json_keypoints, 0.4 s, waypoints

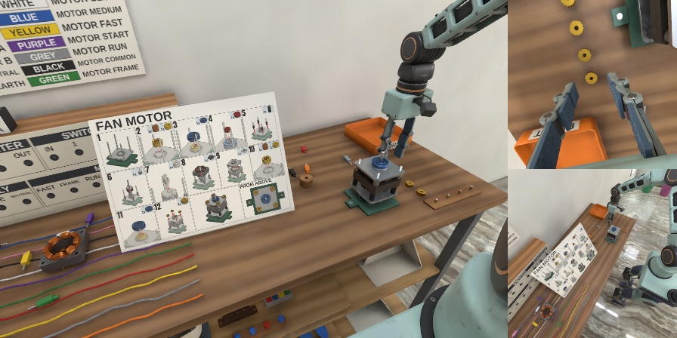R 489 -315 64, 0 0 -100, -2 100 0, 47. Base. Camera 16 244 489, 77 -24 -59, -33 -94 -6
{"arm": {"points": [488.6, -314.5, 184.5, 489.4, -348.4, 64.6, 488.3, -281.4, 64.4]}, "base": [0.0, 0.0, 0.000]}

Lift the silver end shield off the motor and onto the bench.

{"arm": {"points": [469.0, -286.2, 287.8, 470.2, -348.3, 167.9, 468.2, -224.4, 167.8]}, "base": [0.0, -0.1, 0.000]}
